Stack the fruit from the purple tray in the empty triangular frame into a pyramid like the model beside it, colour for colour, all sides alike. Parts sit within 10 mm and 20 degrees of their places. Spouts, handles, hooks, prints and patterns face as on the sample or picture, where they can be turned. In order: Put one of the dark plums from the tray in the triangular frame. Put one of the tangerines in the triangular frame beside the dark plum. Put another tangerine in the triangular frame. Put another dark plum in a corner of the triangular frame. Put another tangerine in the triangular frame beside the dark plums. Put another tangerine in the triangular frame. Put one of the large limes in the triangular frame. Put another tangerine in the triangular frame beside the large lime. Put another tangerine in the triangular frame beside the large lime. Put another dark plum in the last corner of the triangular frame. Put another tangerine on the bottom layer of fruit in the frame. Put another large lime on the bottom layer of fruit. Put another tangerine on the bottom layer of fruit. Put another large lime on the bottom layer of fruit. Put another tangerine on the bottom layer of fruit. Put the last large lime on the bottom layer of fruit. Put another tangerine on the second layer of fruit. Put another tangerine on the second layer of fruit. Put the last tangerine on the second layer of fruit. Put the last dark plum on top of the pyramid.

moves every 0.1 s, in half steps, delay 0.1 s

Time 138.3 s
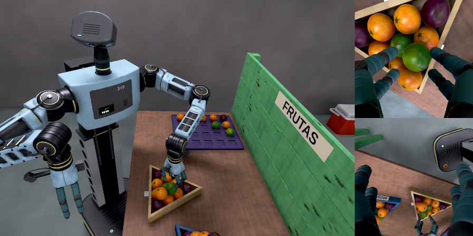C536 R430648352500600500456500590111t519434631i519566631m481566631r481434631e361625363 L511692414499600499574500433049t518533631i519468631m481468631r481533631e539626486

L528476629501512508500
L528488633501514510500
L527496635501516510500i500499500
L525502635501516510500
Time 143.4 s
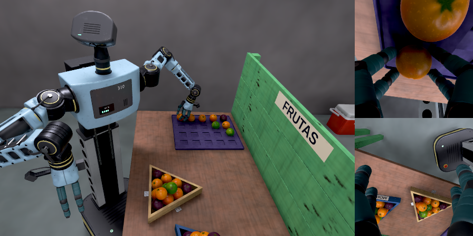C536 R430647352500600500456500590111t519434631i519566631m481566631r481434631e362625363 L524718564466594498525507403041t518529631i519471631m481471631r481529631e485617575

Lt500499500i500501500m500501500r500494500
Lt500497499i500504499m500504499r500496499
Lt500494499i500510498m500510498r500492498
L498496502
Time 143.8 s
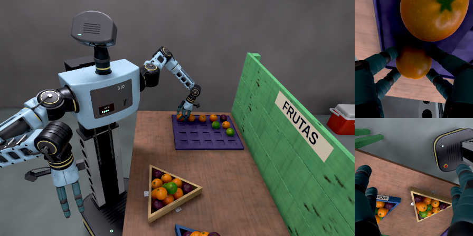C536 R430647352500600500456500590111t519434631i519566631m481566631r481434631e362625363 L524718564466594498525507403037t519527631i519473631m481473631r481526631e485617575

L498476502t500495499i500509498r500492498
L498452498r500491498
L500424480498500498500t500494499
L500408456t500494498i500509497m500509497r500491497e468464501
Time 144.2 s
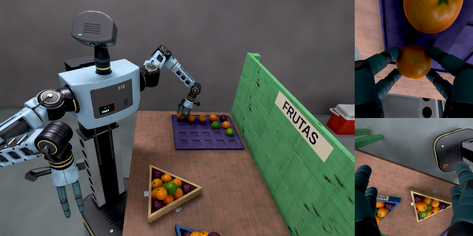C536 R430647352500600500456500590111t519434631i519566631m481566631r481434631e362625363 L524711564466594498525507403036t519526631i519474631m481474631r481526631e482613575

L499410426500498496500i500510497m500510497r500490497e474474500
L499426401502498496500e484484500
L501446384501496494500
L502462376501496492500
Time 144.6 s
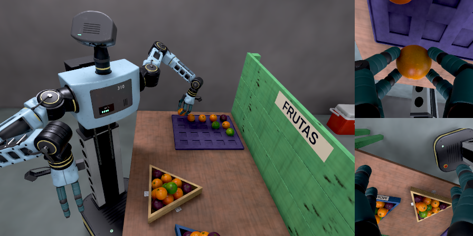C536 R430647352500600500456500590111t519434631i519566631m481566631r481434631e362625363 L525697548469595499526507404035t519526631i519474631m481474631r481526631e479610575

L502474372501496492500
L500482369501496490500e551514495
L498486367499496490500e563524490
L498486367499496490500
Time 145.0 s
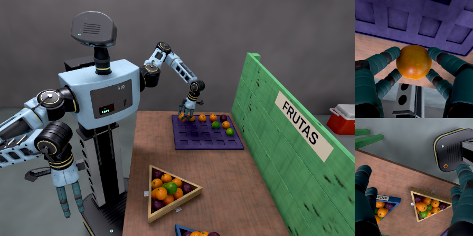C536 R430647352500600500456500590111t519434631i519566631m481566631r481434631e362625363 L525693525475597499529507405035t519526631i519474631m481474631r481526631e487611574

L498488367499496492500
L496488367499496492500
L496488367499496490500
L494486367499496490500
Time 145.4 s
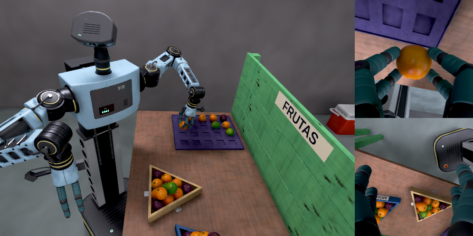C536 R430647352500600500456500590111t519434631i519566631m481566631r481434631e362625363 L525691502480598499531506405035t519526631i519474631m481474631r481526631e505615568

L494488369499496490500
L494488369499496490500
L492488367499496490500
L492486367499496490500
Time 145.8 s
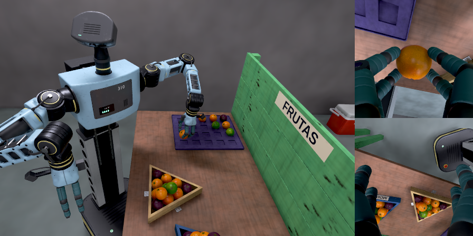C536 R430647352500600500456500590111t519434631i519566631m481566631r481434631e362625363 L525690478486599500534504406035t519526631i519474631m481474631r481526631e525619553

L490486367499496490500e586514372
L490486367499496490500e573506368
L490486369499496490500
L488488368499496490500
